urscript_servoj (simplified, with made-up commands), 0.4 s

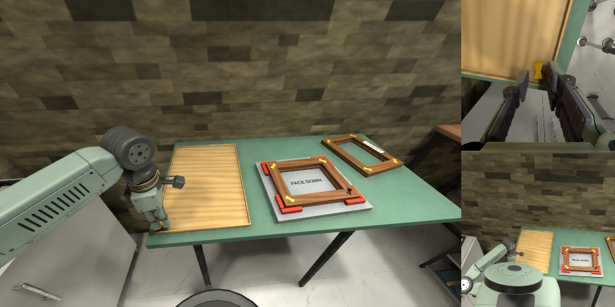R joints -91 102 71 132 69 96 41, 532 127 51, 0 0 -100, -100 -9 0, 26. Torso joints 617. Base. Camera 240 -16 489, 77 -15 -62, -19 -98 0
servoj([-1.5915, 1.7726, 1.2444, 2.3096, 1.2048, 1.6674, 0.7103])
rq_move(200)
set_torso([0.617])
set_base([0.000, 0.000, 0.0000])

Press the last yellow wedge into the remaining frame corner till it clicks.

servoj([-1.5888, 1.7532, 1.2890, 2.3265, 1.2480, 1.6455, 0.7038])
rq_move(240)
